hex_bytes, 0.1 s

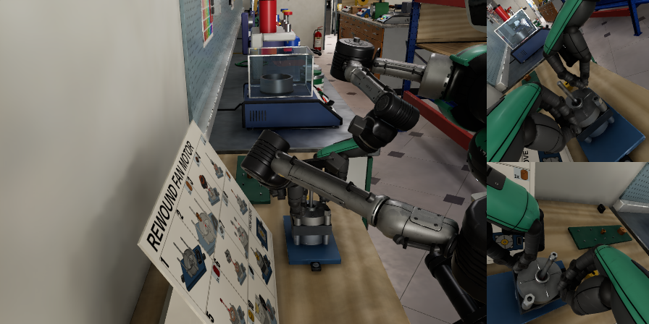R 158 411 783, -16 98 -15, -71 -1 70, 0, tips 13 43 123, 22 47 122, 5 52 123, -10 42 57, -21 40 53. L 93 413 723, 14 98 15, -24 18 -95, 0, tips 17 -44 122, 23 -51 123, 6 -51 122, -11 -42 59, -21 -41 54. Base. Camera 1363, -1 39 92, 100 3 0

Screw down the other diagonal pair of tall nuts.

8048017FB823802670C9F7FE7E58028018257FA7FF8128048008008008008008007F580C8017E17E966FCAA7F58147F67FC7E97FC8017DD7F97F680881F7FF80380E800800800
